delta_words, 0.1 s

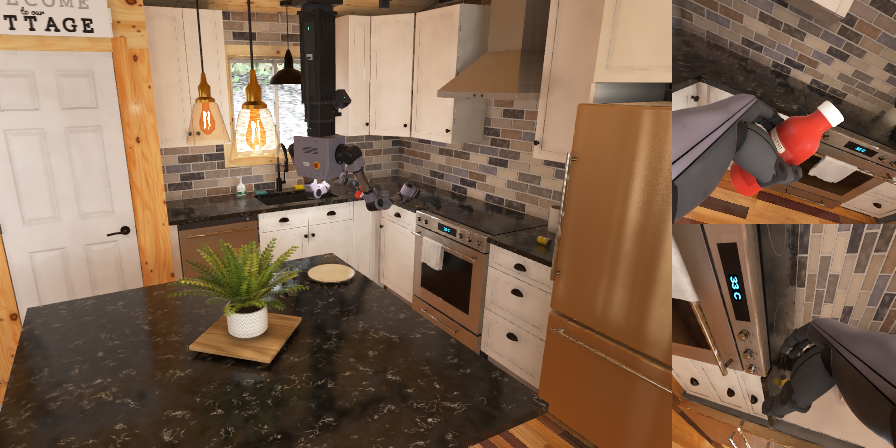R 647 828 3043, 47 60 -65, 82 -3 57, 75, tips 15 2 125, 25 91 126, 5 92 125, -15 92 122, -37 91 109. L 200 792 3496, 66 54 -52, -62 0 -78, 47, tips 16 -14 125, 23 -76 125, 5 -76 125, -14 -78 121, -34 -77 109. Base. Camera 960, 0 29 96, 100 1 0

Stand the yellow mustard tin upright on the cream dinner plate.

R right 1 up 1 close 1t500500500i500500500m500500500r500500500l500501500 L right 1 up 1 close 14t502467492i499517496m500510497r500504499l497502500 B519439493
